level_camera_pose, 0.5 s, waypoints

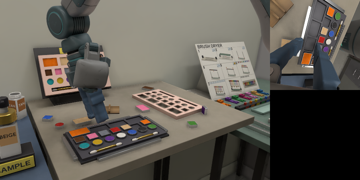R -84 244 524, 30 95 -9, 52 -24 -82, 37. Base. Camera 291, 1 31 95, 100 -2 0
R479561381530595491552476418037 B500500500

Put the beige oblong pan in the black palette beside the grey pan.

R468564393527596496553482417037
